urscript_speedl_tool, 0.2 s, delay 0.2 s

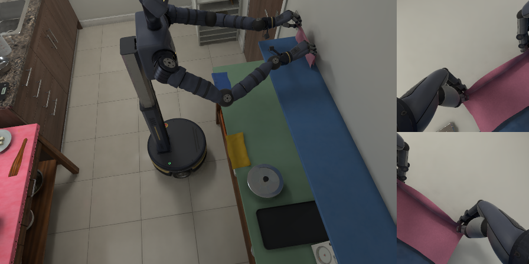R 537 1039 1087, 85 47 25, 44 -88 17, 0, tips 16 38 126, 21 53 126, 3 51 127, -13 47 122, -28 49 109. L 507 1039 1290, 88 47 1, -47 88 3, 0, tips 15 -38 125, 21 -52 126, 3 -53 127, -13 -47 122, -27 -49 110. Base. Camera 2378, -5 86 50, 100 6 0

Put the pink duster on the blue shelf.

speedl(in_tool([0.011, -0.063, -0.025, 0.00, 0.00, 0.00]), a=5) # right
rq_move(255) # right
set_thumb([0.000, 0.000, 0.000]) # right
set_index([0.000, 0.000, 0.000]) # right
set_middle([0.000, 0.000, 0.000]) # right
set_ring([0.000, 0.000, 0.000]) # right
set_little([0.000, 0.000, 0.000]) # right
speedl(in_tool([0.012, 0.058, -0.026, 0.00, 0.00, 0.00]), a=5) # left
rq_move(255) # left
set_thumb([0.000, 0.000, 0.000]) # left
set_index([0.000, 0.000, 0.000]) # left
set_middle([0.000, 0.000, 0.000]) # left
set_ring([0.000, 0.000, 0.000]) # left
set_little([0.000, 0.000, 0.000]) # left
set_base([0.000, 0.000, 0.00])
